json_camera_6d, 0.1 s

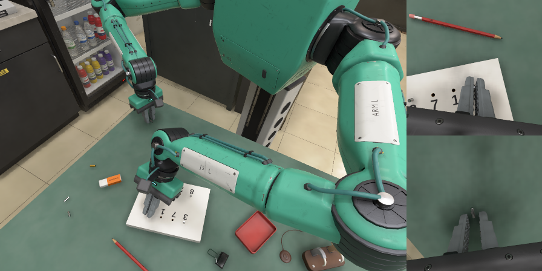R -204 -67 831, -8 64 77, -67 53 -51, 16. L -142 197 575, -34 86 38, -84 -46 29, 4. Base. Camera 621, 8 -64 -77
{"right": {"position": [-0.204, -0.067, 0.831], "rotation": [0.735, 0.559, -0.384, -0.673, 0.532, -0.514], "gripper": 0.016}, "left": {"position": [-0.142, 0.197, 0.575], "rotation": [-0.426, 0.223, -0.877, -0.838, -0.462, 0.290], "gripper": 0.004}, "base": [0.000, 0.000, 0.000]}

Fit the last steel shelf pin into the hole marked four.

{"right": {"position": [-0.205, -0.066, 0.831], "rotation": [0.735, 0.559, -0.384, -0.673, 0.532, -0.514], "gripper": 0.016}, "left": {"position": [-0.142, 0.199, 0.576], "rotation": [-0.426, 0.223, -0.877, -0.838, -0.462, 0.290], "gripper": 0.000}, "base": [0.000, 0.000, 0.000]}
